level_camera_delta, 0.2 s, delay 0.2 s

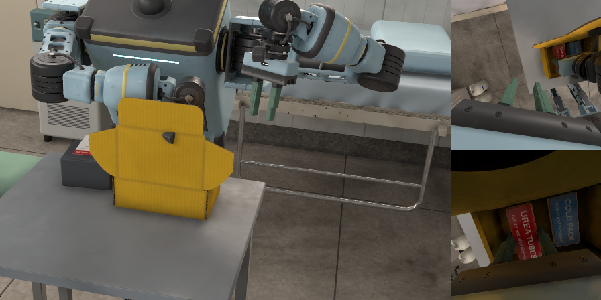R -55 709 1286, -2 99 -13, -98 1 20, 44. L 106 519 1266, -10 98 -15, -79 1 62, 32. Base. Camera 762, 2 44 90, 100 -5 0

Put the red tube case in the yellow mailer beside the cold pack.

R500528500500500500491 L500500500
